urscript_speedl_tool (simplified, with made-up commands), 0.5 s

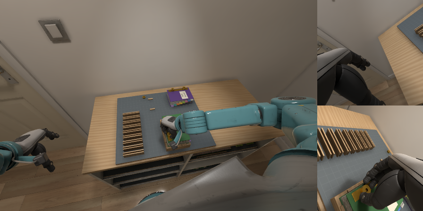R 49 540 275, 5 100 -6, -58 8 81, 18, tips 14 31 124, 24 64 124, 6 64 125. L -357 428 155, 0 100 0, 39 0 -92, 96, tips 15 12 123, 21 -106 124, 4 -106 125. Base. Head -23 50. Camera 664, 0 77 64, 100 0 0

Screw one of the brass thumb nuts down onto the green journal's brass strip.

right: speedl(in_tool([0.000, 0.002, -0.008, 0.33, -0.41, -2.06]), a=5)
right: rq_move(199)
right: set_thumb([0.000, -0.004, 0.002])
right: set_index([0.000, 0.000, 0.003])
right: set_middle([0.000, 0.005, 0.002])
left: speedl(in_tool([0.000, 0.000, 0.000, 0.00, 0.00, 0.00]), a=5)
left: rq_move(0)
left: set_thumb([0.000, 0.000, 0.000])
left: set_index([0.000, 0.000, 0.000])
left: set_middle([0.000, 0.000, 0.000])
set_base([0.000, 0.000, 0.000])
set_head([0.00, 0.00])
